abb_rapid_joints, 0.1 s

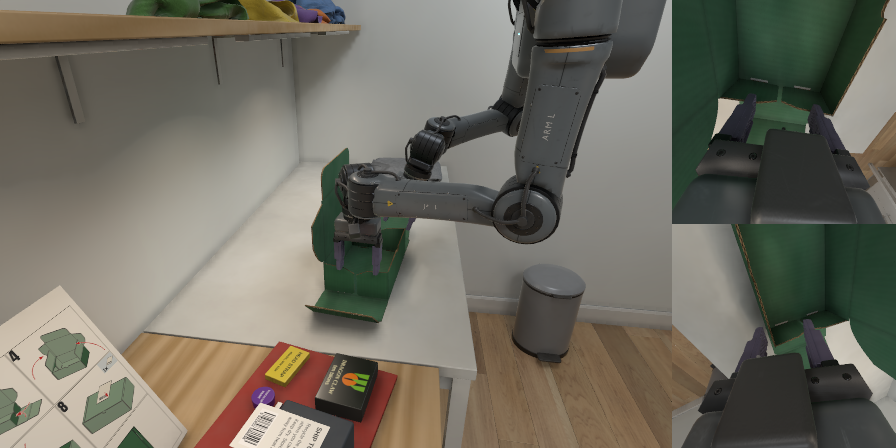R joints -1 29 -47 115 -30 -78 -7, 314 -86 120, 30 4 -95, 95 0 30, 53. L joints -4 -1 -11 95 -49 -92 -29, 368 115 86, 0 0 -100, -100 -1 0, 76. Torso joints 694. Base. Camera 135 913 582, 30 -85 -42, -95 -32 -3
T_ROB_R: MoveAbsJ [-0.9,28.8,-47.3,114.8,-30.1,-77.8,-6.7], vmax, fine, tool0;
T_ROB_R: g_MoveTo 53.4;
T_ROB_L: MoveAbsJ [-3.6,-1.0,-10.5,94.7,-49.5,-92.2,-29.2], vmax, fine, tool0;
T_ROB_L: g_MoveTo 76.0;
Set_torso [694.0];
Set_base [0.0,0.0,0.0];

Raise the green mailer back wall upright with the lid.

T_ROB_R: MoveAbsJ [9.3,39.6,-64.1,117.6,-14.7,-76.1,-5.8], vmax, fine, tool0;
T_ROB_L: MoveAbsJ [-3.2,-0.1,-11.6,93.7,-49.0,-91.0,-28.5], vmax, fine, tool0;
Set_torso [692.8];
Set_base [-0.1,0.0,0.0];
